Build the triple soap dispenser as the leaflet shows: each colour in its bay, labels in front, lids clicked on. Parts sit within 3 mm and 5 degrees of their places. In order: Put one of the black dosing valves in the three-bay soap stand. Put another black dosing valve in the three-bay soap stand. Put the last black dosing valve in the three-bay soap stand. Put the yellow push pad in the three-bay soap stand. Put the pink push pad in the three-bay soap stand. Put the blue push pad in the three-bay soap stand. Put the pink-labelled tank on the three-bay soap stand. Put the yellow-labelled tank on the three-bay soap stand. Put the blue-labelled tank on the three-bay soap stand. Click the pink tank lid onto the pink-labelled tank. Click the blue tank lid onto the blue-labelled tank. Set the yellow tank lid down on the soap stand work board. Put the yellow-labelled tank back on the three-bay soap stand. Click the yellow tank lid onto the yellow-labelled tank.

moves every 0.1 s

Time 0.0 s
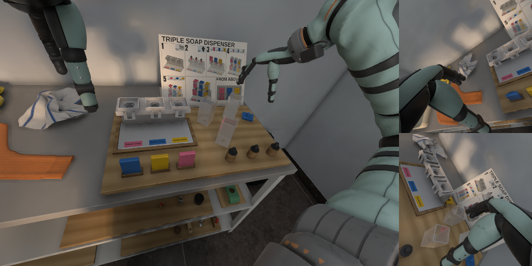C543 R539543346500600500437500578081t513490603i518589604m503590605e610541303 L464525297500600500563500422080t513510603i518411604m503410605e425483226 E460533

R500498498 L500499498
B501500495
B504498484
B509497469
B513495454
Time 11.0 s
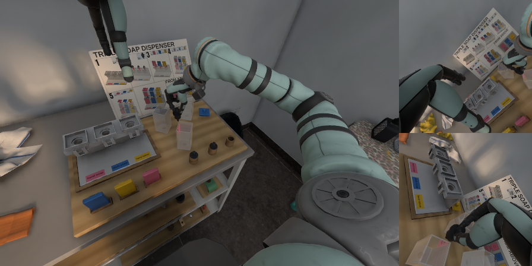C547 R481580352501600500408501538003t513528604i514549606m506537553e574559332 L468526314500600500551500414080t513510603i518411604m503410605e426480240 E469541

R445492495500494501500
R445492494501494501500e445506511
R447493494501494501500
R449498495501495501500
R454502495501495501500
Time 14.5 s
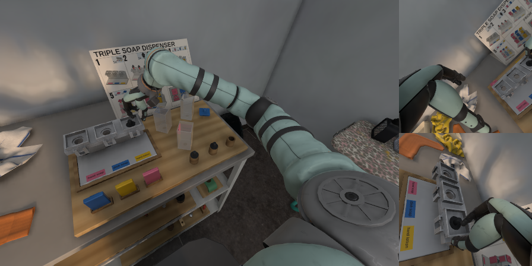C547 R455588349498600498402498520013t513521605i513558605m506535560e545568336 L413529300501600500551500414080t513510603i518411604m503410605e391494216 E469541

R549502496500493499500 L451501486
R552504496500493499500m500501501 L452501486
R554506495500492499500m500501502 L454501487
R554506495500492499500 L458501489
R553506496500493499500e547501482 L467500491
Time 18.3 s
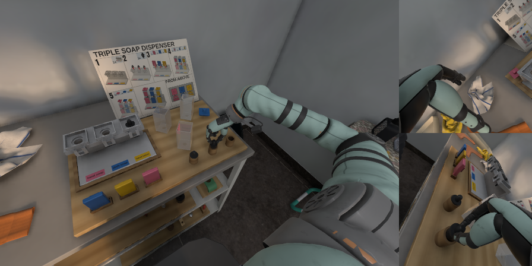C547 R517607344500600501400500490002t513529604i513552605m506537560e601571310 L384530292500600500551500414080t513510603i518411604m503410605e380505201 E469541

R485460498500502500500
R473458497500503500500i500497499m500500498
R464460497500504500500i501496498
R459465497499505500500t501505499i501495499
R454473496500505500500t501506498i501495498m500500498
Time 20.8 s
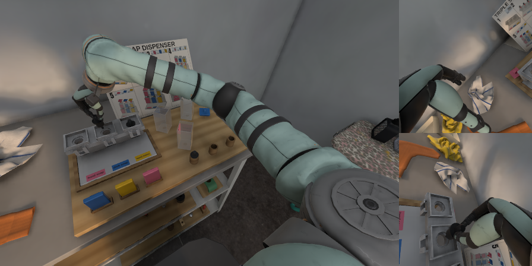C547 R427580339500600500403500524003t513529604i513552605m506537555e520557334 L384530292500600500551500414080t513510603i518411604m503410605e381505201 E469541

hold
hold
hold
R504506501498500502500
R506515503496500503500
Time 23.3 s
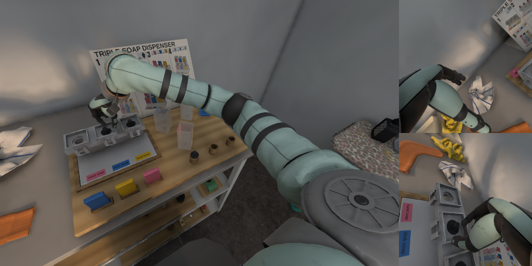C547 R434587339498600497402498522013t513522604i513558605m505536560e528565335 L384531292500600500551500414080t513510603i518411604m503410605e381505201 E469541

R542497496500495500500m500500502
R549499495500493499500m500500502
R552503495500493499500
R551507495500493499500
R551511494500493499500
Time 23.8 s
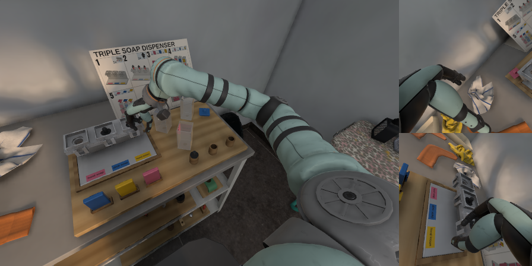C547 R458589337498600498401498511014t512521604i513558605m505536562e552567336 L384530292500600500551500414080t513510603i518411604m503410605e381505201 E469541

R550513494500493499500
R550515495500493498500e547507487
R550515495500493498500e546506484
R550515494500493499500
R547514494500493499500
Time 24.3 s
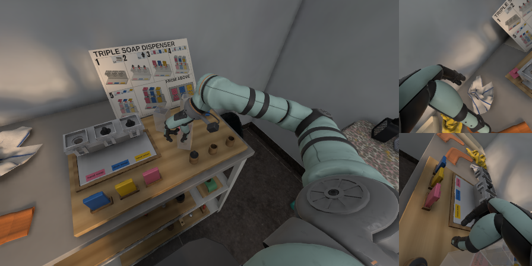C547 R487598334499600499400499497014t512521604i513558605m505536562e579570328 L384530292500600500551500414080t513510603i518411604m503410605e380505201 E469541

R542513495500494499500
R533510496500495499500
R523506497500496499500
R512503499
hold
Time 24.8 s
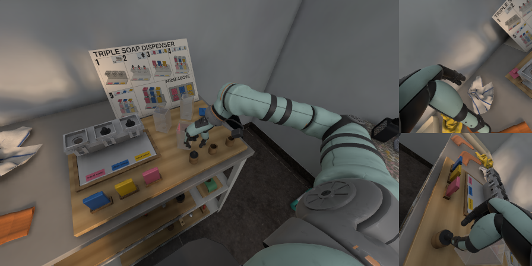C547 R500602333500600500400500490014t512521604i513558605m505536562e593567320 L384530292500600500551500414080t513510603i518411604m503410605e380505202 E469541

hold
R500499499
hold
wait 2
R500499498
hold
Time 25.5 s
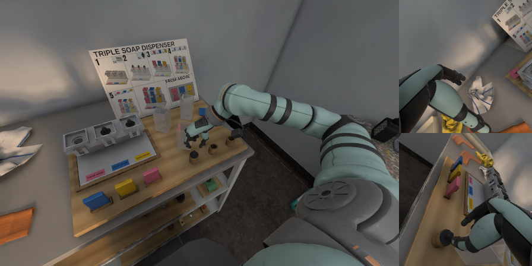C547 R500602333500600500400500490014t512521604i513558605m505536562e593567320 L384530292500600500551500414080t513510603i518411604m503410605e380505201 E469541

hold
hold
R500506500
R499515501
R499518501
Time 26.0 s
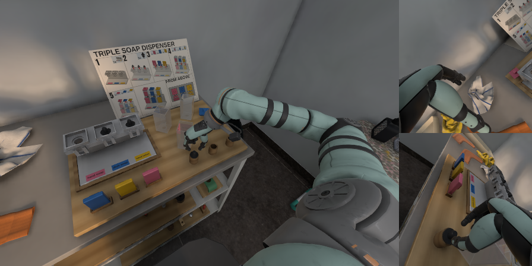C547 R499607333500600499400500490014t512521604i513558605m505536562e592570320 L384530292500600500551500414080t513510603i518411604m503410605e380505201 E469541

R500517500t500503500i500498500
R500513499t500505500i500496500
R500507499
R501502499t500504500i500496500
Rt500504500i500496500
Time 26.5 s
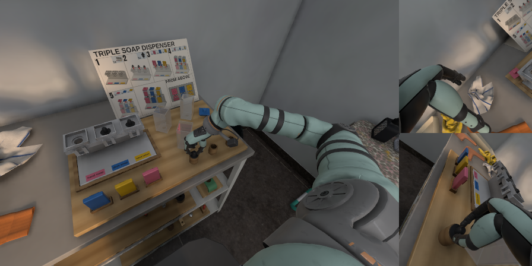C547 R499612333500600500400500490007t513526604i513554605m505536562e592573319 L384530292500600500551500414080t513510603i518411604m503410605e380505201 E469541

Rt500504500i500496500
Rt500504500i500495500
R500498499t500500499i500499500
R500493499t501504499i501496499m500500499
R500487499t501508497i502492497m500500497e499497502
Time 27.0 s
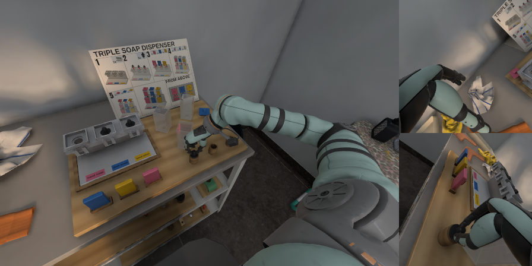C547 R499611333500600500400500490004t513528604i513551605m505536562e592573319 L384530292500600500551500414080t513510603i518411604m503410605e380505201 E469541

R500477499t501509497i501491497
R497469499t501510497i501491497m500500497
R483467498501502500500m500500497
R467468497500504500500
R457474497500505500500m500500497
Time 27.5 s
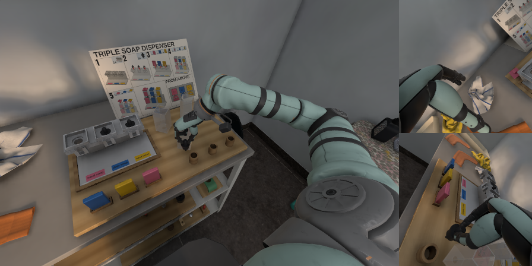C547 R489595333501600500400501494002t513529604i513550605m505537557e585567326 L384530293500600500551500414080t513510603i518411604m503410605e380505202 E469541

R453479497500505501500
R451481497500505501500
R451482496500506501500m500500498e447499517
R451482496501506501500e447497513
R451482496501506501500e448493509
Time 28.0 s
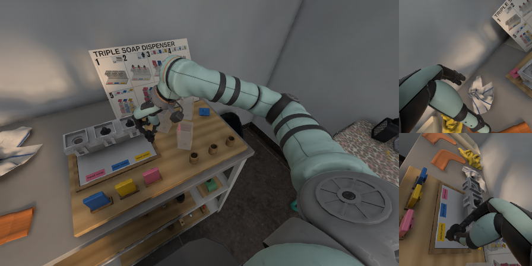C547 R462586332501600500400501505002t513529604i513550605m505537555e558565336 L384530292500600500551500414080t513510603i518411604m503410605e381505201 E469541

R451481496501506501500m500501498e448491505
R451482497501505501500
R451483497500505501500
R452484497500506501500
R451489497501506501500
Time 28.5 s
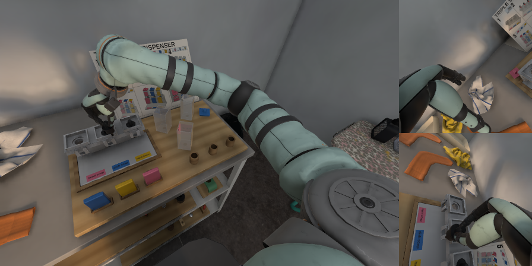C547 R438578331501600500401501514003t513529604i513550605m505538553e530557337 L384531292500600500551500414080t513510603i518411604m503410605e381505201 E469541

R450494497501506502500
R453500496501506502500
R458505497501505501500
R468507498501504501500
R479506499501503502500
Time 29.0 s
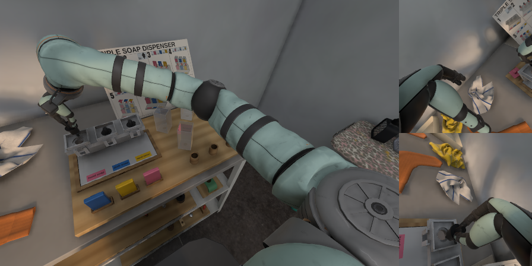C547 R413579329501600500403501524003t513529604i513550605m505538553e507554328 L384531292500600500551500414080t513510603i518411604m503410605e381505201 E469541

R491503500
R499500500
hold
hold
hold
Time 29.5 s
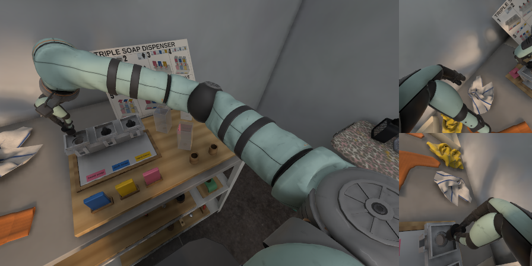C547 R411580329500600501403500525003t513529604i513550605m505538553e505554327 L384531292500600500551500414080t513510603i518411604m503410605e381505201 E469541

R501499499
R501504500500500501500
R503514501499500502500
R503519500499500502500
R502519500
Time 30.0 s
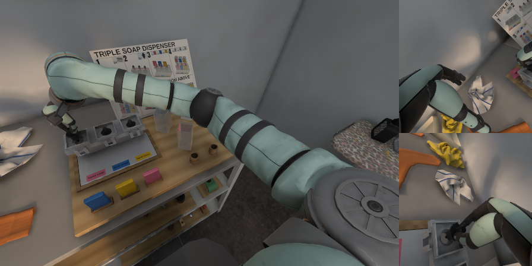C547 R411585330498600500403498525003t513529604i513550605m505538553e507558327 L384531292500600500551500414080t513510603i518411604m503410605e381505201 E469541

R502517499500500501500
R502515499
R502511499
R501508499
R501505500
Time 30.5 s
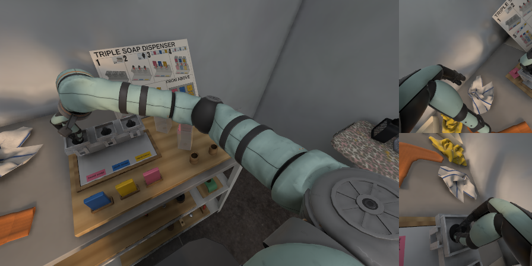C547 R411594330497600500403497525003t513529604i513550605m505538553e508563327 L384531292500600500551500414080t513510603i518411604m503410605e381505201 E469541

R502501500
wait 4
R502498500
hold
R502498500
hold
hold
R502499499t501506498i501494498
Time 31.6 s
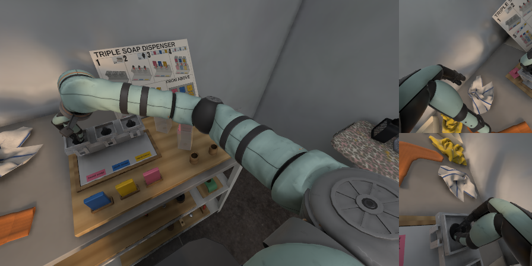C547 R411594330497600500403497525003t513529604i513550605m505538553e508564327 L384531292500600500551500414080t513510603i518411604m503410605e381505201 E469541

R502500499t500502499i500498499
Rt500499500i500501500
R501498500t500499500i500501500
R501495500t500498500i500502500
R502491499t500497500i500502500
R502486499t500495500i500505500m500500501
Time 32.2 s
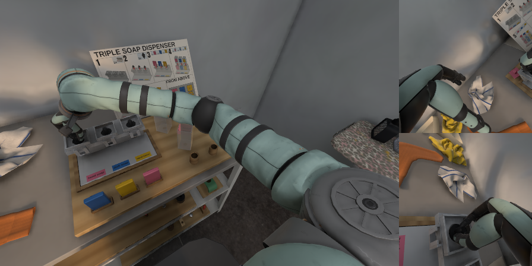C547 R411593330497600500403497525007t512526604i513553605m505538553e508563327 L384531292500600500551500414080t513510603i518411604m503410605e381505201 E469541

R503483499500499500500t500497500i499503500m500500503
R509486494500495500500t500492500i499508500m500500505
R518492488500491500500t501488500i500512500m500500505
R527497482500486499500t500483500i500516500m500500503
R534500478499481499500m500499504
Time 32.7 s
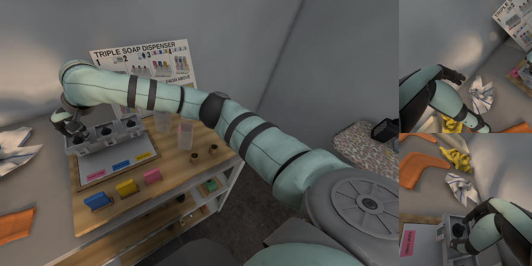C547 R418588325497600500401497512026t513514604i513566605m505537558e513562330 L384531292500600500551500414080t513510603i518411604m503410605e381505201 E469541

R538506474499478499500t500491500m500499504
R540512472500477499500i500503500
R540516472500477498500
R539518472499478498500e526521501
R537519474499479499500
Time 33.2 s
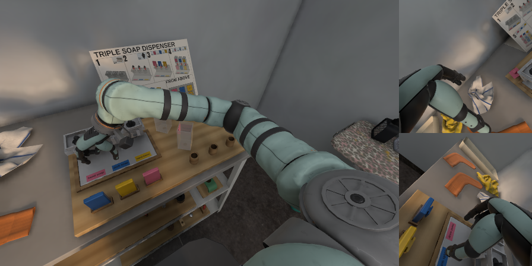C547 R436594312499600500403499475038t513505604i513573605m505536562e529571333 L384531292500600500551500414080t513510603i518411604m503410605e381505201 E469541

R533517477500481499500
R526513481500485498500
R519509487499489498500
R510504493499494499500
hold
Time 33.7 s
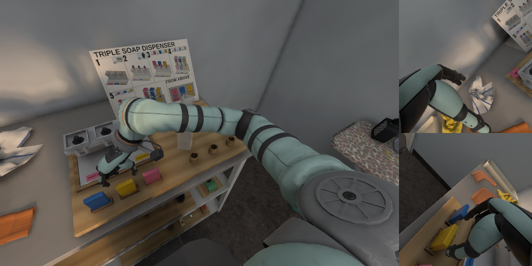C547 R450602302500600500414500449038t513505604i513574605m505536562e537577333 L384530292500600500551500414080t513510603i518411604m503410605e381505201 E469541

hold
hold
R502499499
hold
R501502500
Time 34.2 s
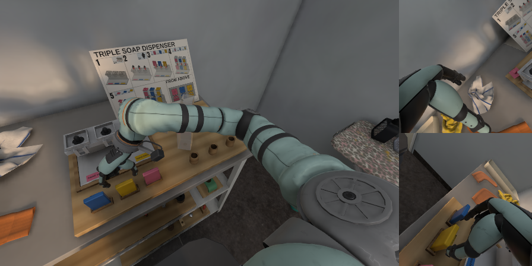C547 R450602302500600500414500449038t513505604i513574605m505536562e537577333 L384531292500600500551500414080t513510603i518411604m503410605e381505201 E469541

R500509500500499501500
R500514499
R501515499
R501513499501500500500t500507500i500495500
R501508499
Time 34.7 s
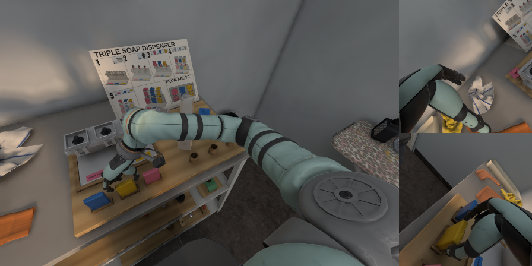C547 R450610302500600500415500448034t513507604i513571605m505536562e538581331 L384531292500600500551500414080t513510603i518411604m503410605e381505201 E469541

R501504499i500495500
Rt500505500i500495500
R501499500t500499500i500495500
Rt500502500i500497500
Rt501509499i501491499m500500498
Rt501517498i501486498m500500497
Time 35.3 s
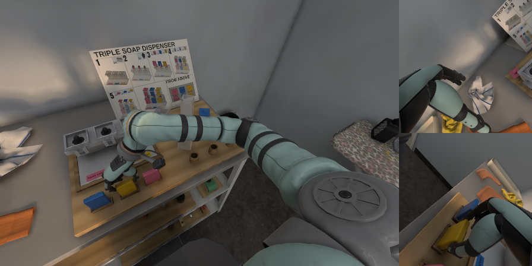C547 R450610302500600500415500448029t513510604i512567605m505536562e538582331 L384531292500600500551500414080t513510603i518411604m503410605e381505201 E469541

R501498499t501518498i502485498
R501493499t501519497i502483497m500500497
R501486501m500500497
R501477505
R501469510t501517497m500500497e497483507
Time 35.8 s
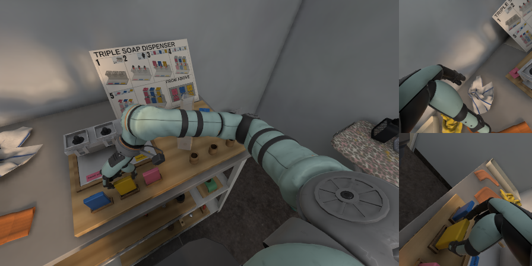C547 R450605303500600501415500448027t513512604i513567605m505537557e537578332 L384531292500600500551500414080t513510603i518411604m503410605e381505201 E469541

R502463520
R502462531
R502470541m500500498
R502480548
R502486548500501500500
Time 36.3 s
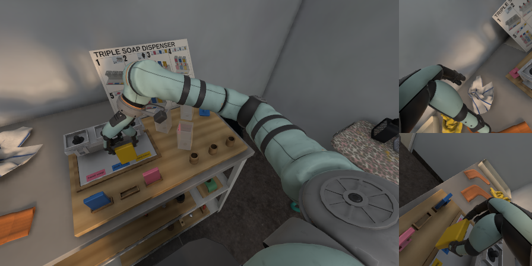C547 R450589322500600500415500448027t513512604i513567605m505537554e538567337 L384531292500600500551500414080t513510603i518411604m503410605e381505201 E469541

R503490544
R502493534m500501499
R502496523
R501497511
R501498503
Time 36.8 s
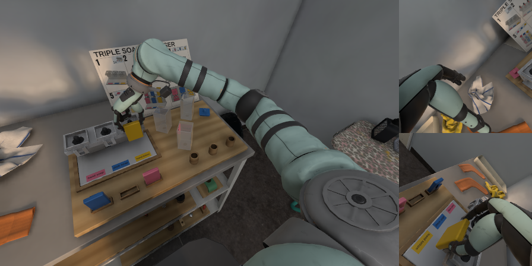C547 R451586338500600500414500448028t513512604i513567605m505538553e537563337 L384530292500600500551500414080t513510603i518411604m503410605e381505201 E469541

hold
hold
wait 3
R500499499
hold
hold
